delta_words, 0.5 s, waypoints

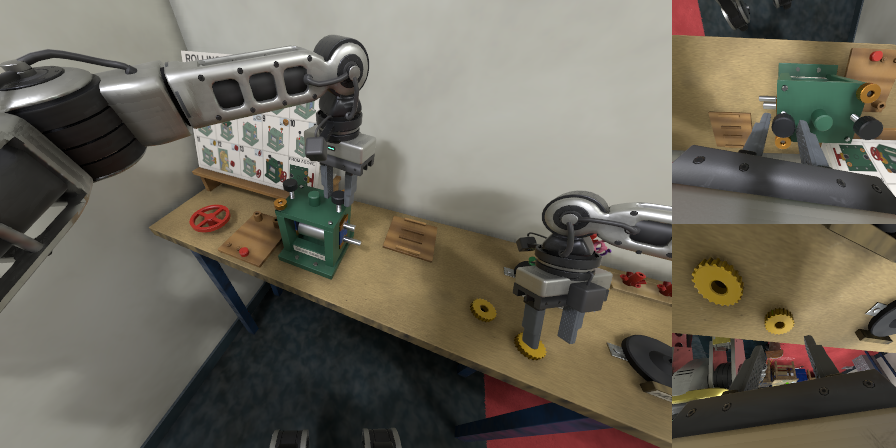R 355 394 138, 6 87 -50, 99 0 12, 55. L 5 265 354, 0 100 0, -83 0 56, 37. Base. Camera 1291, 0 70 72, 100 0 0

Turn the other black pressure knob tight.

R right 0 L right 1 ccw 48 B500500500
